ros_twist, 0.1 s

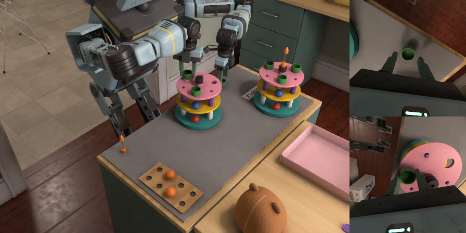R 395 -24 194, 0 0 -100, 87 49 0, 38. L 403 215 62, 0 0 -100, -25 97 0, 54. Base. Camera 1229 -957 1022, -53 55 -65, 72 69 -1

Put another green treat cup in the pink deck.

right_twist: {linear: {x: -0.002, y: 0.002, z: -0.025}, angular: {x: 0.00, y: 0.00, z: 0.00}}
right_gripper: {position: 0.037}
left_twist: {linear: {x: 0.000, y: 0.000, z: 0.000}, angular: {x: 0.00, y: 0.00, z: 0.00}}
left_gripper: {position: 0.054}
cmd_vel: {linear: {x: 0.000, y: 0.000}, angular: {z: 0.00}}
